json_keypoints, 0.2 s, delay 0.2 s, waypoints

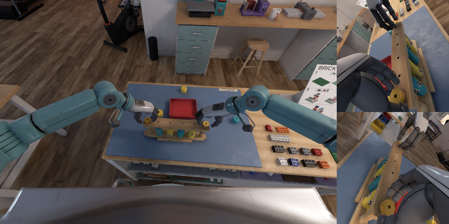R 395 -169 167, 0 -1 -100, 31 95 -1, 37, tips 15 21 124, 24 73 125, 6 73 126. L 414 94 167, 1 1 -100, -34 94 1, 37, tips 15 -21 124, 24 -73 125, 6 -73 125. Base. Head 0 56. Camera 100 0 694, 56 0 -83, 0 -100 0
{"right": {"points": [394.2, -168.0, 287.1, 385.7, -196.2, 167.3, 403.4, -141.6, 166.9], "thumb": [15.3, 20.6, 124.2], "index": [23.6, 72.9, 125.3], "middle": [6.2, 73.2, 125.6]}, "left": {"points": [413.3, 92.7, 286.7, 404.7, 121.2, 167.0, 423.8, 67.5, 166.4], "thumb": [15.0, -20.8, 124.3], "index": [24.1, -72.7, 125.3], "middle": [6.3, -72.7, 125.1]}, "base": [0.0, 0.0, 0.000], "head": [-0.001, 0.977]}

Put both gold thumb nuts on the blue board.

{"right": {"points": [394.1, -169.1, 286.6, 367.6, -181.1, 166.6, 420.7, -157.2, 166.6], "thumb": [15.4, 20.4, 124.1], "index": [23.5, 73.0, 125.3], "middle": [6.1, 73.6, 125.6]}, "left": {"points": [415.4, 93.7, 286.7, 431.3, 119.0, 166.9, 401.2, 69.7, 166.5], "thumb": [14.9, -20.8, 124.3], "index": [24.1, -74.1, 125.4], "middle": [6.6, -72.9, 125.1]}, "head": [-0.017, 0.977]}
